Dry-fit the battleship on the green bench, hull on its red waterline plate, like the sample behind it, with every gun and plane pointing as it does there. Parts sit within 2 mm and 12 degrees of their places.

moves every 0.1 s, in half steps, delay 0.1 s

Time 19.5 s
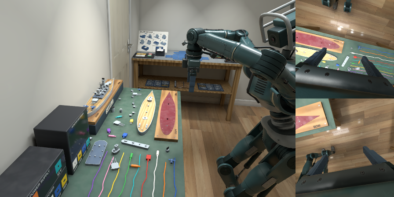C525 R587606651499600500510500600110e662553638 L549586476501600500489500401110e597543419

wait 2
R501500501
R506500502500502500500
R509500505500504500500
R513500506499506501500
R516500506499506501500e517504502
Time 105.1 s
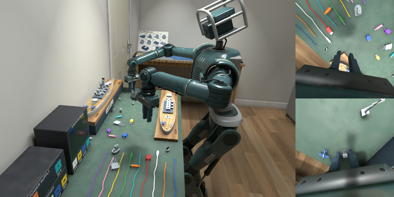C525 R473660636500600500424500434025e541585661 L502626469500600500445500584025e563573425

R500500500
hold
R501500499500500500496
R500500500500500500496
R500500500500500500505
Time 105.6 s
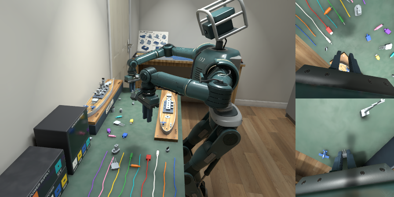C525 R473660635500600500425500434014e541585661 L502626469500600500445500584025e563573425

hold
hold
R508476488500510500500
R518454473500524500500
R534448450500542500500e508466509
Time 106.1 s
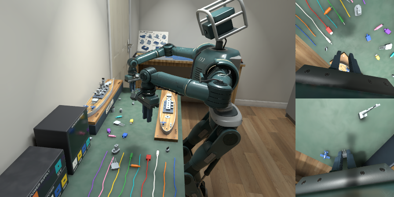C525 R474657634500600500421500438014e541584662 L502626469500600500445500584025e563573425

R548460431500558500500e506468505 Le501502499
R555472423501566499500e501476501
R556480422501568499500e498482496 Le500506500
R555482420500568500500e495484493
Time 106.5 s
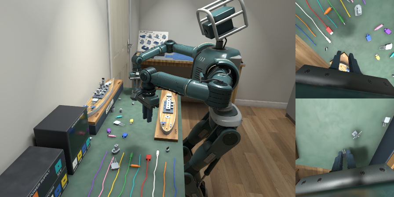C525 R484649620500600500403500474014e542578664 L502626469500600500445500584025e563573425

R556486419499568499500e491486486
R553482419499568499500e486480480
R555486420500568500500
R555484420500570500500
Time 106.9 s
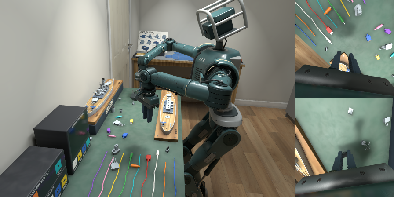C525 R495646603500600500403500522014e541575661 L503626469500600500445500584025e563573425

R556484419500570500500
R555484420500570500500
R555484420500568500500
R556484422499568499500e474480451
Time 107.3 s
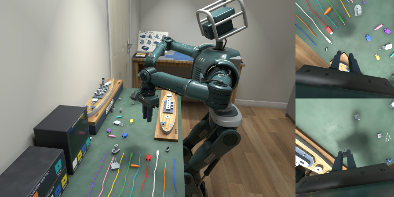C525 R507642586500600500425499566014e536572654 L502626469500600500445500584025e563573425

R555484420499568499500e474476442
R555486420500570500500
R555488420500570500500
R555490420500568500500
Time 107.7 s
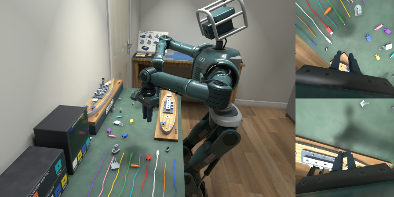C525 R518639569500600500465500594014e531567643 L502626469500600500445500584025e563573425

R552498423500566500500
R542518438500552500500
R527534460499536501500e489506453
R513528482497518500500
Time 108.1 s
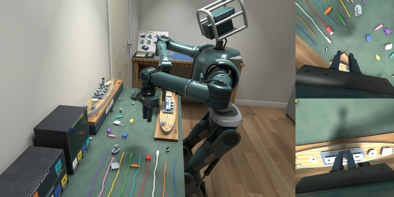C525 R528641555500600501505499600014e526566628 L503626469500600500445500584025e563573425

R505510494
R501500499500502500500
hold
hold
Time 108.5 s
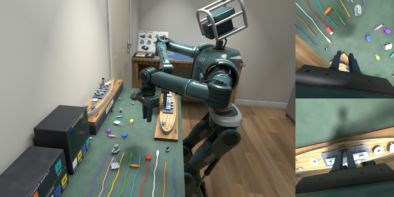C525 R529643553500600500511500599014e526566625 L502626469500600500445500584025e563573425

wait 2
R497504500500502500500
R496510499
R496512499500502500500
R499512499
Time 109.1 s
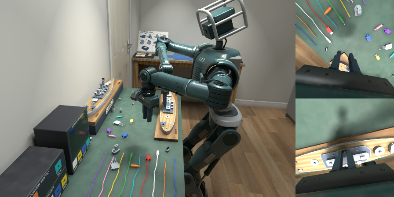C525 R529645553500600500512500599014e525567625 L502626469500600500445500584025e563573425

R500510500
R500510500
R499508501
hold
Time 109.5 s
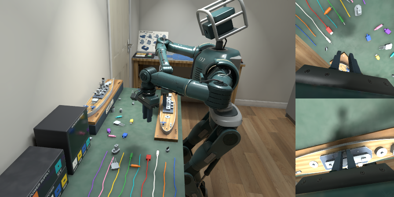C525 R529647553500600500512500599014e525568624 L503626469500600500445500584025e563573425

R500502500
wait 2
R500502500500500500510
R500502500500500500506
hold
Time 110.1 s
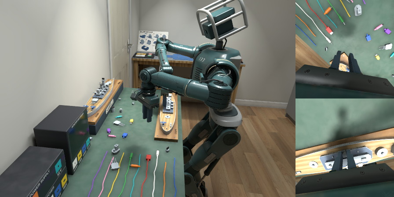C525 R529647553500600500512500599018e525568624 L502626469500600500445500584025e563573425

R500500500
hold
hold
R500478500
R493458505
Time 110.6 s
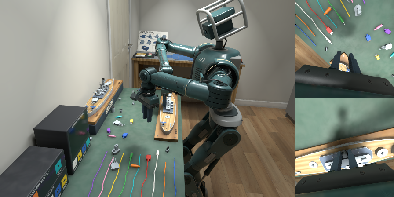C525 R529647553500600500512500599020e525569624 L502626469500600500445500584025e563573425

R463452521502500507500
R427466540501500514504
R400486556501500520500e516484546
R389506565503500524500e514494544
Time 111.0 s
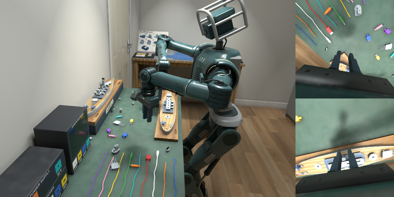C525 R519639559493600500512501599024e527564629 L502626469500600500445500584025e563573425

R385516566504500525500e511504539
R386520565503500524500e509512538
R386522565503498524500e508514531
R386520565503498524500e507516528
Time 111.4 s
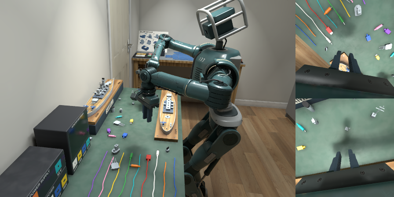C525 R495642572476597502512500599024e529565638 L502626469500600500445500584025e563573425

R386520565502498525500e504522522
R386520565502500525500e503524518
R388524563503500527500e499526510
R392528559503500524500e498532506
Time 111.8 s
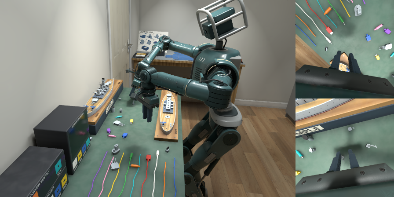C525 R471646586460591504511500599024e531569643 L502626469500600500445500584025e563573425

R412536548501498520500e494536500
R438538533501498514500e493530493
R470528516501500508500e497522497
R489510504e499510499
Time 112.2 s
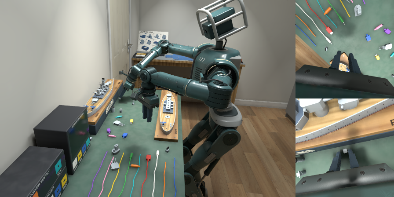C525 R455653596449586505510500599024e530575643 L502626469500600500445500584025e563573425

hold
hold
hold
hold
hold
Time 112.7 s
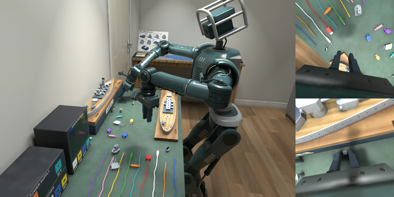C525 R454654596448585505511500599024e530576643 L502626469500600500445500584025e563573425

R493504499500502500476
R486510498
R489514498
R496514499
R500508500
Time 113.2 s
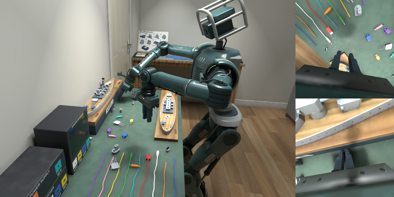C525 R452655596448585506512500599002e529578642 L502626469500600500445500584025e563573425

hold
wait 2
R500504500
R503504503
R508506509
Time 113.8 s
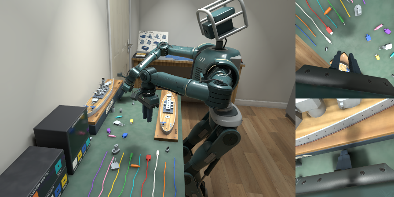C525 R452656596448585506511500599000e529579641 L503626469500600500445500584025e563573425

R514506515
R520506520
R521506524
R523506526
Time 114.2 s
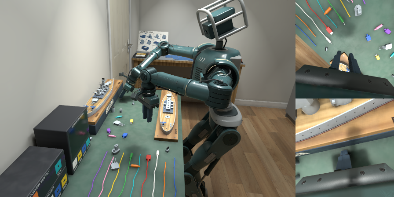C525 R455656599448585506511500599000e530578644 L503626469500600500445500584025e563573425

R520506523
R517506517
R512506513
hold
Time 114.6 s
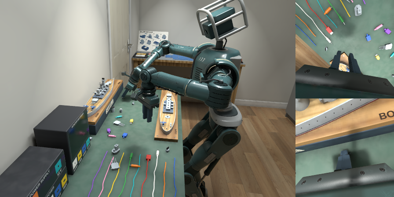C525 R459656602448585506511500599000e532578649 L503626469500600500445500584025e563573425

hold
R501506501
hold
R501496501500506497500
R503476503500514494500
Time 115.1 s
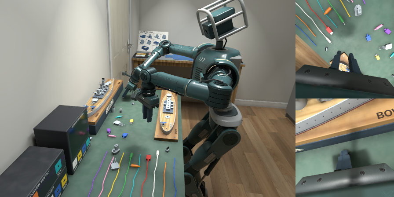C525 R459656603448585506512500599000e533577650 L503626469500600500445500584025e563573425

R500466503498528490500
R500472506498544485500
R503486505493556481525e481492459
R504496504492560479500
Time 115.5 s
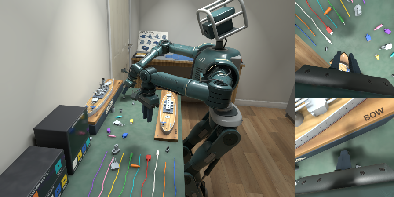C525 R460651604458590516535500594000e531575647 L503626469500600500445500584025e563573425

R504500504490560481500
R504502504488558484500
R503504503485558484500
R504502501484560485500
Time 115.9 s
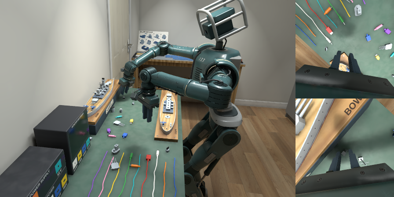C525 R461651605479595521571500570025e528577639 L502626469500600500445500584025e563573425

R504504498484560488500
R501502499481560491500e494514486
R500504497480558493500
R500504497478558494500
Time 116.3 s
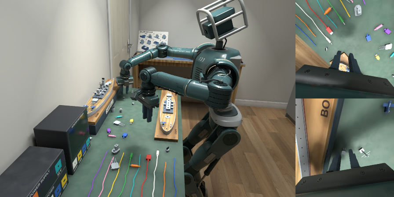C525 R461652605495599513594500533025e526581635 L502626469500600500445500584025e563573425

R500512497481552497500
R499516499486544498500
R499518499490528499500
hold
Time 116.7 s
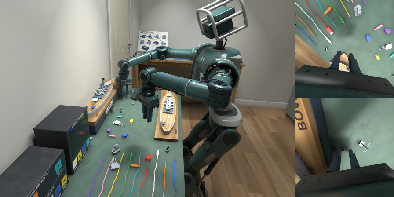C525 R461654604501600502600499499025e526584636 L502626469500600500445500584025e563573425

R500502500499502501500
hold
hold
hold
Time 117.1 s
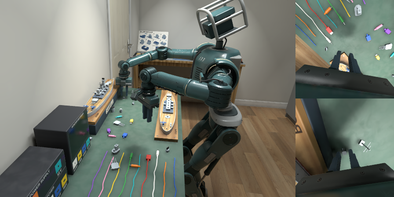C525 R461655604500600500600500496025e527585637 L502626469500600500445500584025e563573425

R499510499500502500500
R497522497500504500500e495504488
R497526497e496508489
R497520500
R500512500
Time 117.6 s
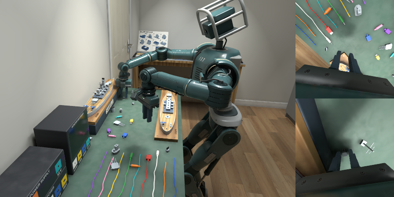C525 R460658604500600500600500495025e526586635 L502626469500600500445500584025e563573425

hold
hold
R500500500500500500485
hold
hold
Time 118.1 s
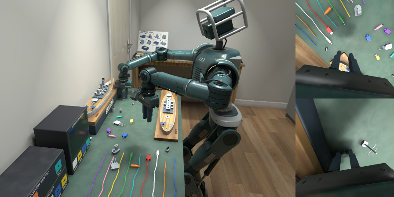C525 R460660604500600500600500495025e526587635 L502626469500600500445500584025e563573425

hold
hold
hold
R512478492500492500496
R529458483500482500505
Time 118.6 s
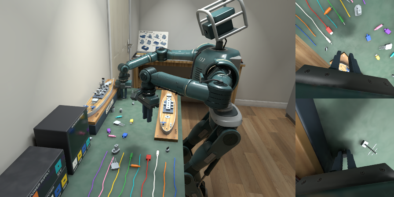C525 R460660604500600500600500495014e526587635 L502626469500600500445500584025e563573425

R556448467500464500500
R581456454500450497500
R596464446500440497500e516462536
R600470442499438499500
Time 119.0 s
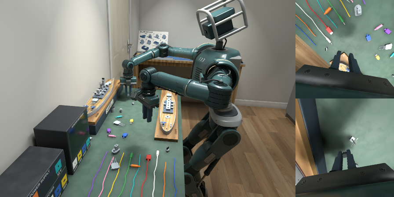C525 R471651597500600501598500518014e529581642 L502626469500600500445500584025e563573425

R601474440499436499500
R600478442500436497500
R600478442500436497500e501482499
R600476442499438499500e500480494
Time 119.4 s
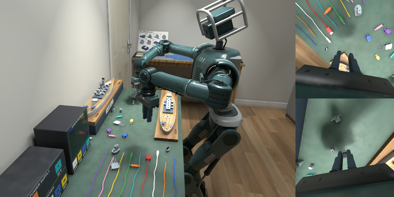C525 R492645585500600500580500559014e531575647 L502626469500600500445500584025e563573425

R603478441499438499500e496480486
R601480440499436499500e491482474
R601486440500436497500
R594492445501440499500
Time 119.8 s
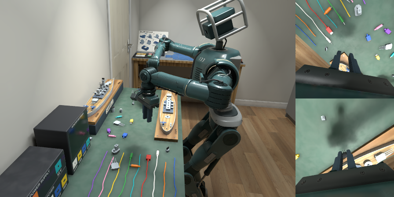C525 R513641573500600500546500589014e531571644 L503626469500600500445500584025e563573425

R575512457500452500500
R549528472499468499500
R523526486
R507510495499496499500
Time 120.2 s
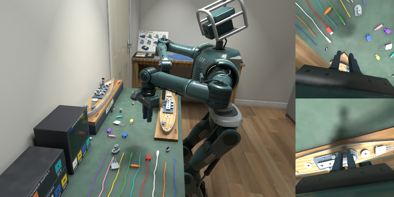C525 R529642564500600500513500599014e528572637 L503626469500600500445500584025e563573425

hold
R500500500
hold
hold
hold
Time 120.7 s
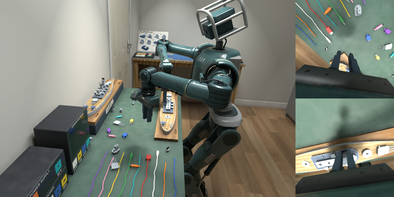C525 R529644563501600500511500599014e527573636 L502626469500600500445500584025e563573425

R499504501500502500500
R497508500501504501500
R497510500
R500510500500502500500
R500510500
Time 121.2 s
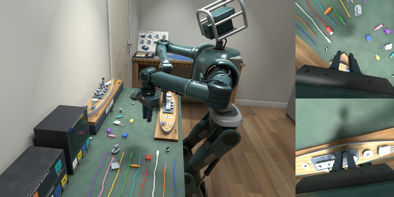C525 R529645563500600500512500599014e527573636 L502626469500600500445500584025e563573425

R500512500
R500514500
R500516500
hold
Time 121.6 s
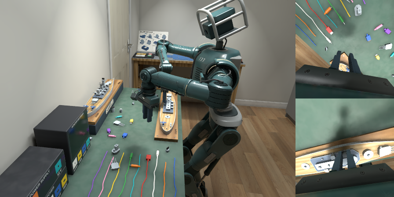C525 R529645563500600500513500599014e527574636 L503626469500600500445500584025e563573425

hold
hold
R500510500
R500504500
R500502500
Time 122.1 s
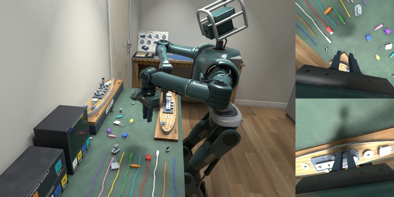C525 R529646563500600500513500599014e527574636 L503626469500600500445500584025e563573425

hold
hold
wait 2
R503498503
R503496503500498500500
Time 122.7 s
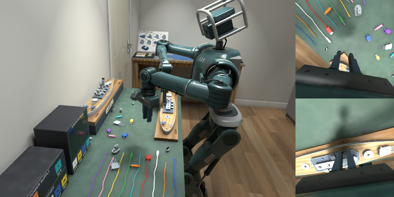C525 R529646563500600500513500599014e527574636 L502626469500600500445500584025e563573425

R503500503
R501506501
R500510500
R500512500
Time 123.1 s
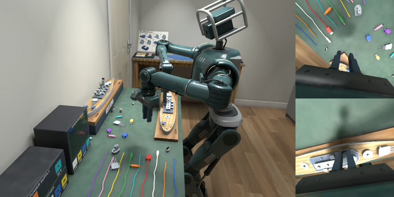C525 R530645563500600500512500599014e527574636 L503626469500600500445500584025e563573425

R500514500
R500516500
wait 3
R500510500
R500504500
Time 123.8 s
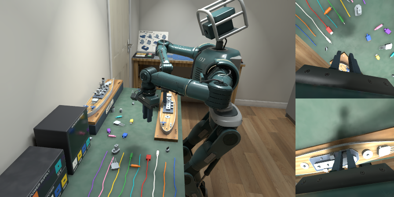C525 R530646563500600500512500599014e527574636 L503626469500600500445500584025e563573425

R500502500
hold
hold
hold
hold
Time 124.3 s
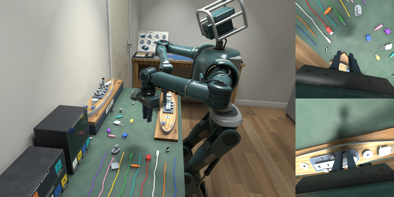C525 R530646563500600500512500599014e527574636 L502626469500600500445500584025e563573425

R499500499
R499498499
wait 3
R500502500
R500504500
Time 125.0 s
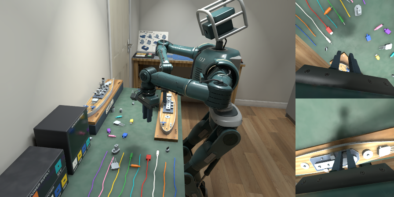C525 R529645563500600500512500599014e527574636 L502626469500600500445500584025e563573425

R500508500
R500508500
R500508500
R500506500
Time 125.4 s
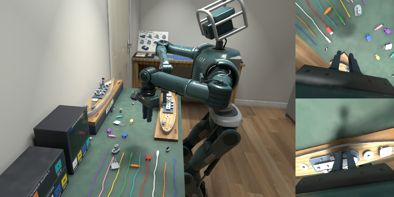C525 R529647563500600500512500599014e527574636 L502626469500600500445500584025e563573425

R500508500
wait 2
R500506500
R499506499
R499506501
R501506501
hold
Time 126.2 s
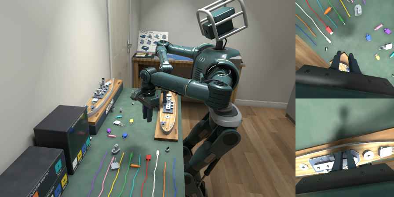C525 R529647563500600500512500599014e527575636 L503626469500600500445500584025e563573425

R501506499
hold
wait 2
R500506497
R497506497
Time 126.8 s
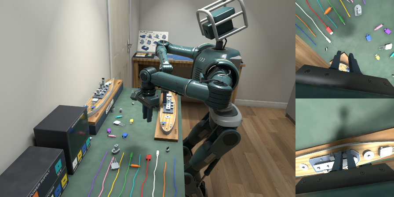C525 R529647563500600500512500599014e527575636 L503626469500600500445500584025e563573425

R497506500
R497506503
hold
R496506504
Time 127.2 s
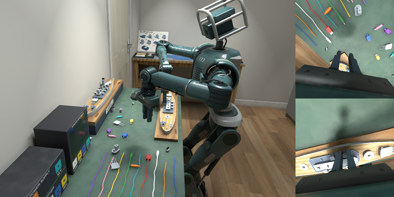C525 R529647563500600500512500599014e527575636 L503626469500600500445500584025e563573425

R496506507
R498506509
R499506507
R500506506
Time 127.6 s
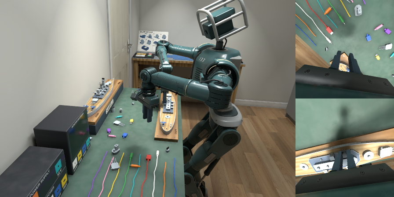C525 R529647564500600499512500599014e527575637 L503626469500600500445500584025e563573425

hold
R502506504
R504506504
R504508501
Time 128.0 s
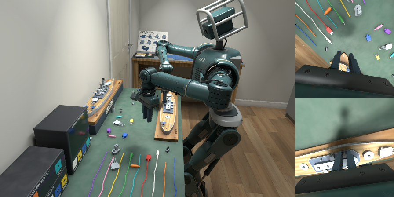C525 R529647564500600499512501599014e527575637 L503626469500600500445500584025e563573425

hold
R506506500
R505506497
R504506496
